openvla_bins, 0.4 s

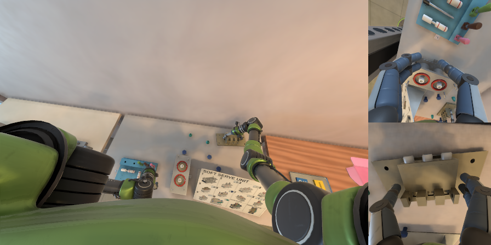R 396 124 1004, 0 51 86, 100 2 -2, 119, tips 0 -69 146, 12 68 147, -12 67 147. L -174 331 716, 0 51 86, -17 -85 50, 32, tips 0 25 145, 12 -24 146, -12 -24 147. Base. Camera 972, 0 -51 -86

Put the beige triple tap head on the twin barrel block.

128 129 131 128 128 128 239 128 128 128 128 127 128 128 126 128 128 128 128 128 128 128 64 128 128 128 128 128 128 128 128 128 128 128 128
